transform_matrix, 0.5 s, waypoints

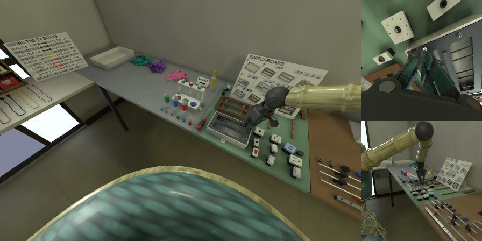R 633 -211 57, 12 7 -99, -56 83 -1, 9. Base. Camera 123 24 602, 60 20 -77, 31 -95 0
matrix: -0.821 -0.557 0.124 0.633 -0.552 0.831 0.072 -0.211 -0.143 -0.010 -0.990 0.057; gripper: 0.009
base: 0.000 0.000 0.000

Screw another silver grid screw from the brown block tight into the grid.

matrix: -0.725 -0.682 0.100 0.628 -0.676 0.731 0.086 -0.210 -0.132 -0.006 -0.991 0.057; gripper: 0.014
